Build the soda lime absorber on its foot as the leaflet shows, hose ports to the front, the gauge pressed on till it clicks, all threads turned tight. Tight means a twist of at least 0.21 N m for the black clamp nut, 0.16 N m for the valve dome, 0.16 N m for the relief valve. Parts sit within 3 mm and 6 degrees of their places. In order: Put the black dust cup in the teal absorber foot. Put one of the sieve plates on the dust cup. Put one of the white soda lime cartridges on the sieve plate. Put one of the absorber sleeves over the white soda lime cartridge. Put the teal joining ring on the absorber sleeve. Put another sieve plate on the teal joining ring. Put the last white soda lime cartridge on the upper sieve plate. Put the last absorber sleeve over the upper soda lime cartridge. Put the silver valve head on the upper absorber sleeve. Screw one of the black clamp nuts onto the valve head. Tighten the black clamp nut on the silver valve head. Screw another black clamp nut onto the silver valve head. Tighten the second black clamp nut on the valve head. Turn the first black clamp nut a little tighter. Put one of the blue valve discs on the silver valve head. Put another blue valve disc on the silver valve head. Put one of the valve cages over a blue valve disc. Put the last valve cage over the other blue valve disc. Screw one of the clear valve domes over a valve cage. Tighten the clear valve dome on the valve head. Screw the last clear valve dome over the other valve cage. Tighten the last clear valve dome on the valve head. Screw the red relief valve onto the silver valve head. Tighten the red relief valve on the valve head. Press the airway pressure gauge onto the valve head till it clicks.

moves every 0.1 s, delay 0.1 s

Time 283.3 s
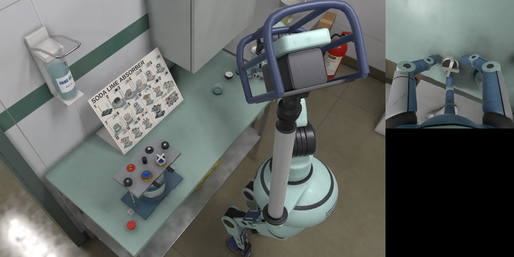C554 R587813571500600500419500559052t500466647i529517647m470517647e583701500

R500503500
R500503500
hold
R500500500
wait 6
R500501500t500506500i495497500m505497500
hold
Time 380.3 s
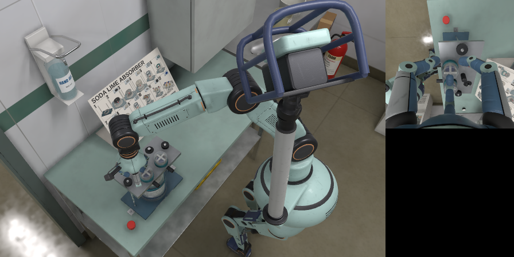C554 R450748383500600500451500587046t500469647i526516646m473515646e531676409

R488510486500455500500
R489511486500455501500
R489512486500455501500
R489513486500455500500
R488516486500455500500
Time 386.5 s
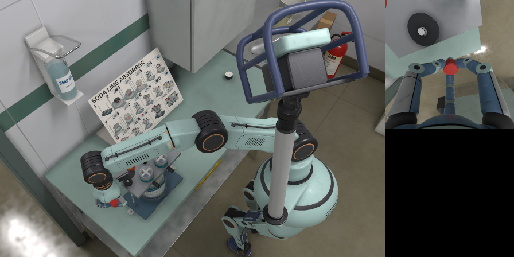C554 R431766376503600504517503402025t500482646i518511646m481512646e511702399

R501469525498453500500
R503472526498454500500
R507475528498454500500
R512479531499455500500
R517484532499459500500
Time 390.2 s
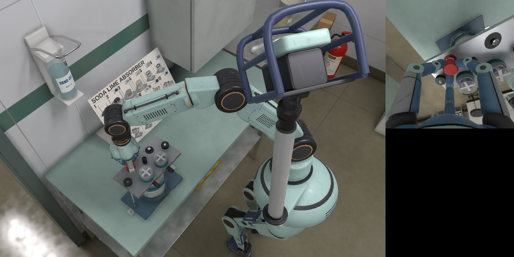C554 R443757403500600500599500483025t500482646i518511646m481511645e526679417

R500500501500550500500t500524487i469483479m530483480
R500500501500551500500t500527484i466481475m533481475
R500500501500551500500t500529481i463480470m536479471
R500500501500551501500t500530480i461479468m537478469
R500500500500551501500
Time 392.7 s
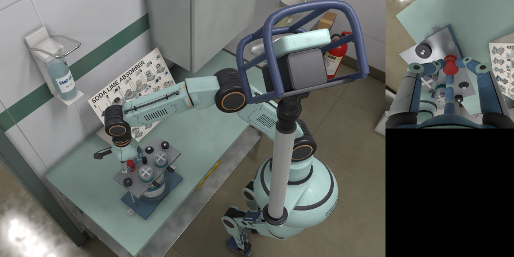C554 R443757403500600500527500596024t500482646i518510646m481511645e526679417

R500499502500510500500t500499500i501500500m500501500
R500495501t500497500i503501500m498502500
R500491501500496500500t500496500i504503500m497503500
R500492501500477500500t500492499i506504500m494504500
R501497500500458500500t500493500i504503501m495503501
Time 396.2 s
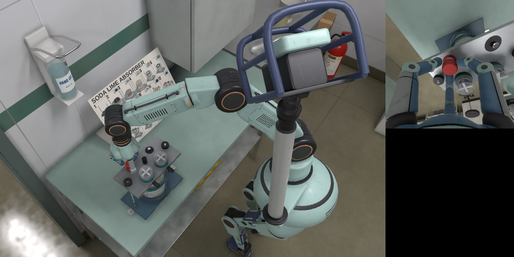C554 R443757403500600501600500494032t500475647i520511647m478512647e527679417

Rt500506500i497499500m501500500
Rt500501499m502499499
Rt500513494i482490490m518490491
Rt500525486i468481477m532482478
Rt500533479i460477464m540477466
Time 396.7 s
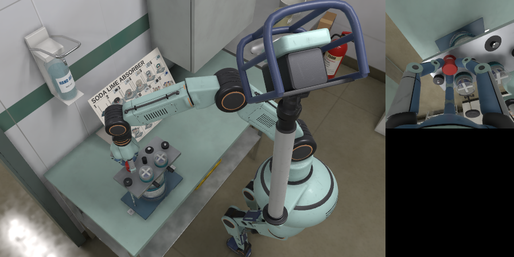C554 R443758403500600501600500494025t500480646i517509647m481511646e527679417

hold
R500499500500503500500m539478468
R500499500500521500500t500531480i461478466
R500499500500541500500
R500499500500550500500
R500499500500551501500
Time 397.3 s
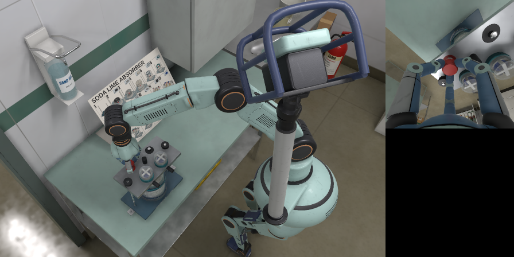C554 R443758403500600501589500454024t500481646i517509646m481511646e526679417

R500499500500552501500
R500499500500551500500
R500499500500551500500
R500499500500552500500
R500499500500552501500i460479465
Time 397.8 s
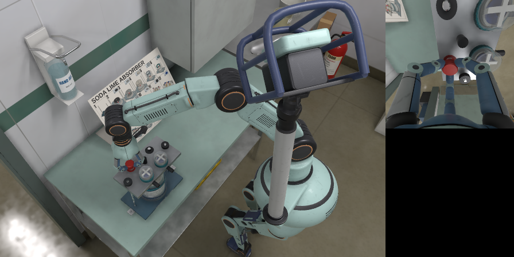C554 R443758403500600500512500401024t500481646i517509646m481511646e527679417

R499499500500552501500
R499498500500551500500
R499498501500551500500
R499498501500552500500
R499498501500552501500
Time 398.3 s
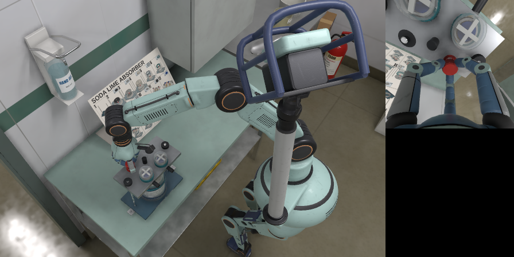C554 R443758403500600500424500435024t500481646i518509646m482511646e527679417

R499498501500552501500
R499498501500552500500
R499498501500552500500
R499498501500551500500
R500498501500551500500
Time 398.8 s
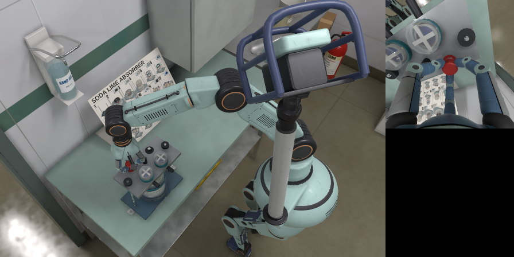C554 R443758403500600500404500527024t500481646i517509646m481511646e527679417

R500498502500552500500
R500498502501552500500
R500498502501552500500i459480465
R500498502500552500500
R500498502500552501500
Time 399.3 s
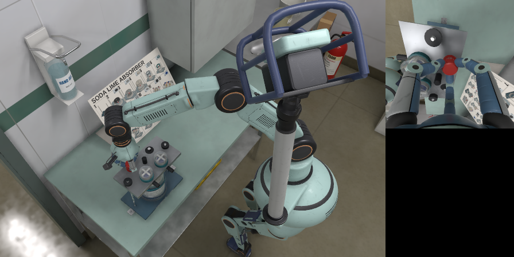C554 R443758403500600500469500595024t500481646i517509646m481511646e526679417

R500498502500551500500
R501498501500548500500t500524486i467484476m532483478
R501498501500531500500t500509496i487494494m512493494
R501497501t500499500i501500500m499500500
R501493501t500497500i502501500m498501500
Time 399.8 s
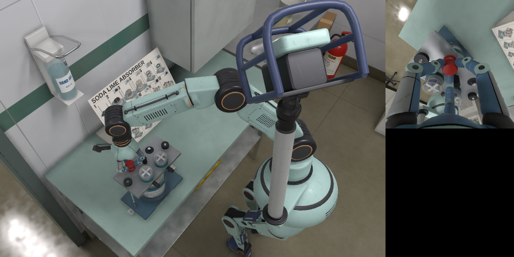C554 R443758403500600500543500590026t500480646i518509647m481511646e527679417

R500489501500496500500t500496500i503503500m496502500
R500492500500478500500t500493500i507505500m494504500
R500498500501458500500t500494500i506504500m496503500
R500500500501450500500t500497500i503502500
R500500500500449499500
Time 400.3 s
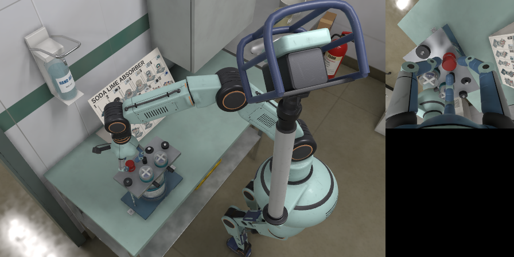C554 R443755403499600501502499600042t500471646i525514647m475515646e527678417

R500500500500448499500
R500501500500448500500
R500500499500449500500
R500500500500449500500
R500500500500448500500
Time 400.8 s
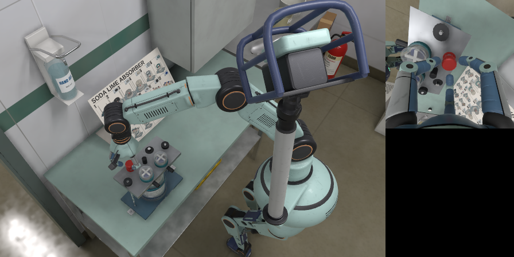C554 R443755403500600500419499558042t500471646i525514647m475515646e527678417

R500500500500448499500
R500500500500449499500
R500500500500449500500
R500500500500448500500
R500500500500448500500
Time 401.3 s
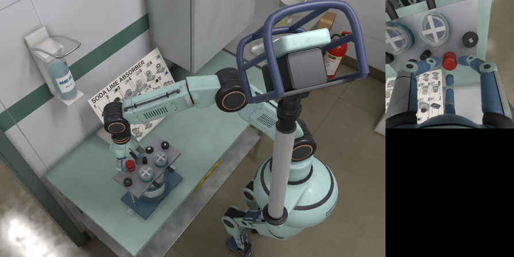C554 R443755403500600500407500465042t500471646i525514647m475515646e527678417

R500500500500448500500
R500500500500448500500
R500500500500449500500
R500500500500449500500
R500500500501449500500
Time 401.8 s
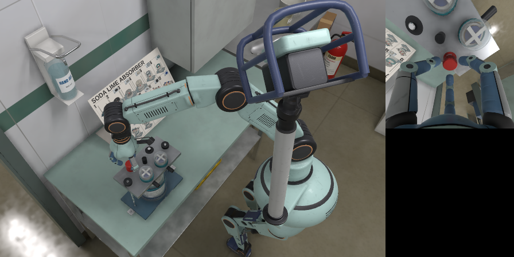C554 R443755403500600500477500403042t500471646i525514647m475515646e527678417

R500500500501448500500
R500500500500448500500
R500500500500448500500
R500500500500449500500
R500500500500449500500
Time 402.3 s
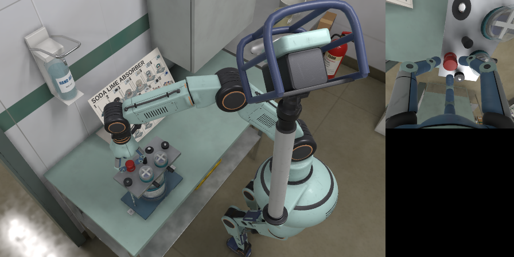C554 R443755403500600500568500427042t500471646i525514647m475515646e527678417

R500500500500448500500
R500501500500452500500
R501505500500470500500
R501509500t500504500i495497499m504498500
R500507500
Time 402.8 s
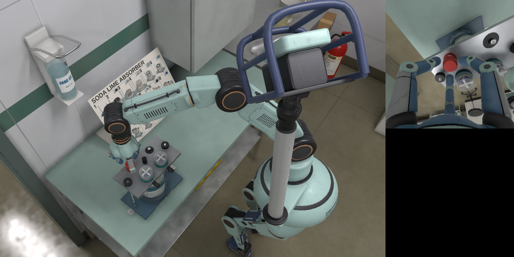C554 R443756403500600500600500494042t500472646i525514647m475515646e527679417

Rt500504500i495498500m504498500
Rt500504500i496498500m504498500
Rt500504500i496498500m504498500
Rt500504500i498499500m504498500
Rt500501500m501499499
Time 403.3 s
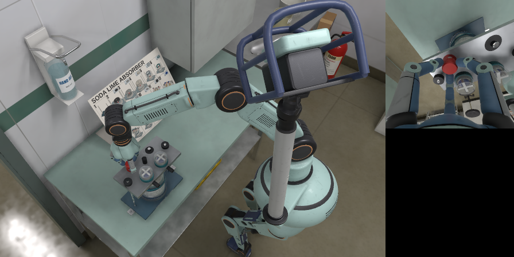C554 R443757403500600500600500494029t500478647i519511647m480512647e527679417

Rt500512494i483490490m516490491
Rt500524487i469482479m530483480
Rt500527484i465480473m534480475
Ri466481474m533481475
R500499500500503500500
R500499500500521500500
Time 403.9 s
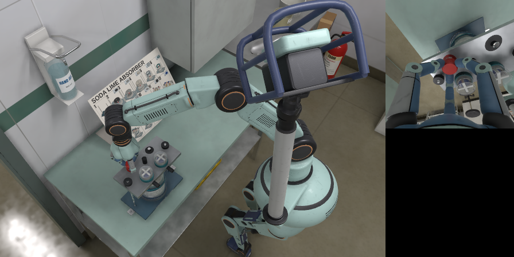C554 R443758403500600500600500492025t500480645i518510646m482511645e527679417

R500499500500541500500
R500499500500550500500t500527484i465480473m534480474
R500499500500552500500t500530481i462479468m537479469
R500499500500552500500
R500499500500551500500
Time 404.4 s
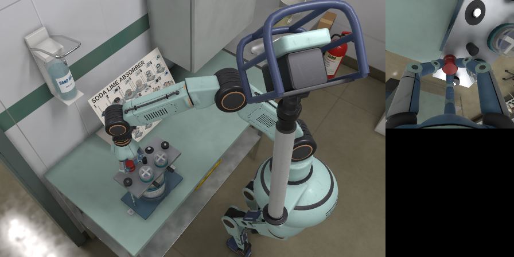C554 R443758403500600500557500418024t500481645i518510646m482511645e527679417

R500499500500552500500
R500499500500552500500
R500499500500552500500
R500499500500552500500
R500499500500552500500
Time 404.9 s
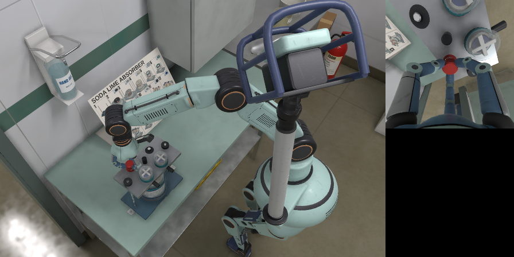C554 R443758403500600500463500407024t500481645i518510646m482511645e527679417

R500499500500551500500
R500499500500551500500
R500498500500552500500
R500498501500551500500
R500498501500551500500
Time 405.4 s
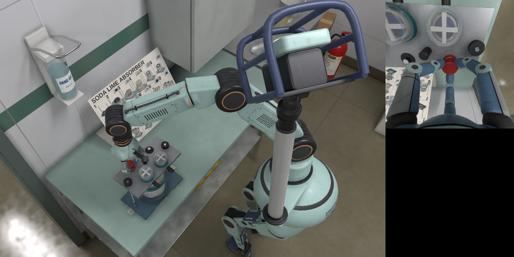C554 R443758403500600500402500479024t500481645i518509646m482511645e527679417

R500498501500552500500
R500498500500552500500i461480468m536478470
R500498501500551500500
R500498501500552500500
R500498501500552500500
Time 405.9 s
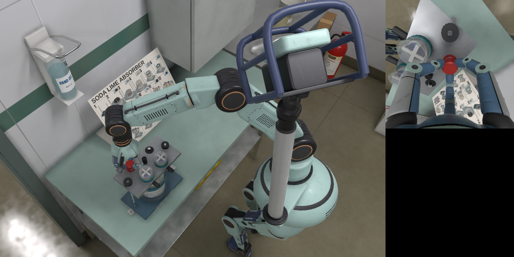C554 R443758403500600500428500570024t500480645i518510646m482511645e527679417

R500498501500551500500
R500498501500552500500
R500498501501552500500
R500498501500551500500
R500498501500548500500t500523487i468484478m530483479
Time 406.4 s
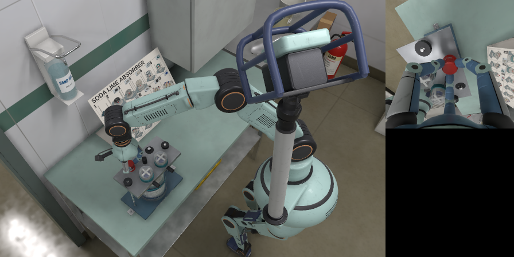C554 R443758403500600500517500598024t500480645i518510646m482510645e527679417

R500498501500530500500t500508497i488494495m511494495
R501497500500511500500t500499500i501500500m499500500
R501493500t500497500i503501500m498501500
R500489500500496500500t500496500i504502500m496502500
R500492500500477500500t500494500i505504500m495503500
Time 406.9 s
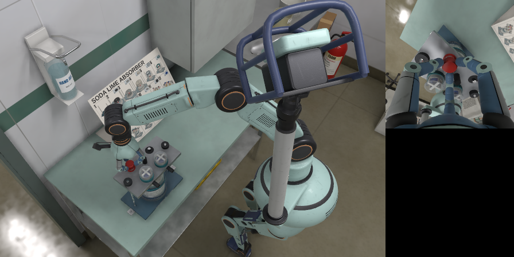C554 R443755403500600500542500591031t500477646i521511646m479512646e527678417

R500498500500458500500
R500501500500450500500
R500501500500448500500
R500500500500448500500t500500501
R500500500500448500500
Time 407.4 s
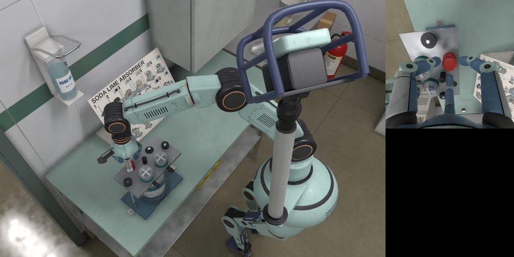C554 R443755403500600500455500589041t500471646i525514647m475514646e527678417

R500500500500449500500
R500500500500449500500
R500500500500448500500t500499500
R500500500501449500500
R500500500501449500500
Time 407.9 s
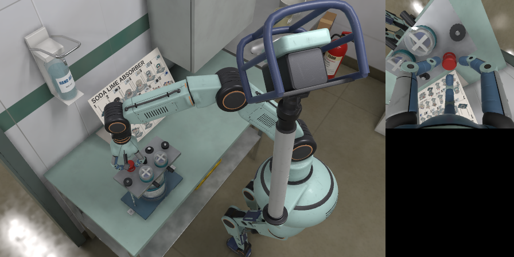C554 R443755403499600500401499513042t500471647i525514647m475514646e527678417

R500500500500448499500
R500500500500449499500
R500501500500449500500
R500500500500449500500
R501500500500448500500
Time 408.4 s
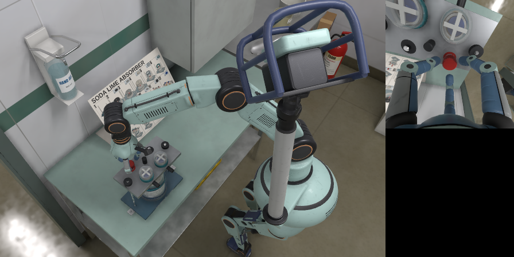C554 R443755403500600500435500424042t500471647i525514647m475514646e527678417

R500500500500449500500
R500500500500449500500
R500500500500448500500
R500500500501448500500
R500500500501449500500
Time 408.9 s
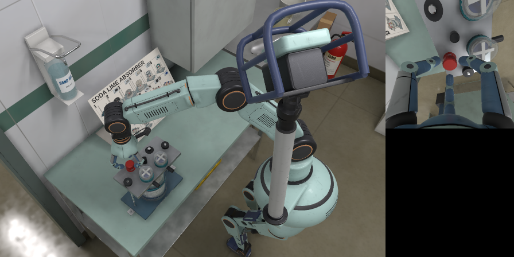C554 R443755403500600500527500404042t500471647i525514647m475514646e527678417

R500500500500449500500
R500500500500448500500
R500500500500448500500
R500500500500448500500
R500501500500453500500
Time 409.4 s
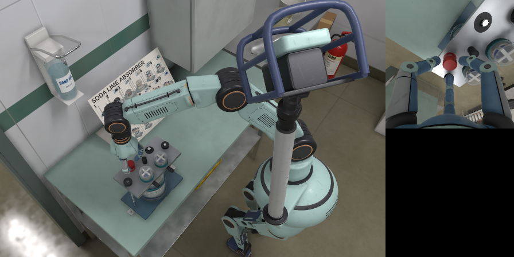C554 R443755403500600500595500468042t500471647i525514647m475514646e527678417

R500505500500471500500
R500509500t500506500i496498500m504498501
R500507500500498500500
Rt500506500i496498500m504498500
Rt500506500i496498500m505497500
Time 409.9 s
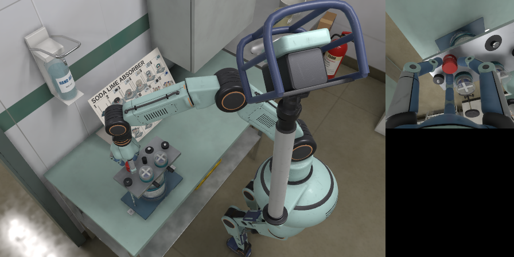C554 R443757403500600500600500494033t500477647i522512647m478512647e527679417

R500500500500501500500t500506500i496498500m505497500
Rt500501500i496498500m505497500
R500500500500500500500t500507497i492496497m509495496
Rt500521489i477487486m524486485
Rt500532481i465479472m536479471
Rt500534478i462478467m539478466
